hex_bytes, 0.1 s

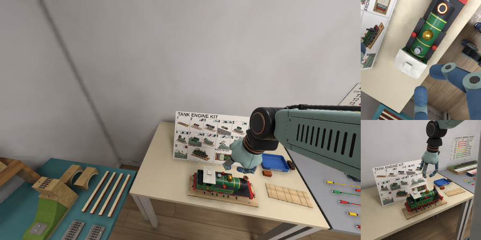R 199 436 275, -3 98 21, -16 20 -97, 65, tips 0 -80 146, 18 10 147, -18 10 147. Base. Camera 716, 0 63 78, 100 0 0

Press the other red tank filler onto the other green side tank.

done
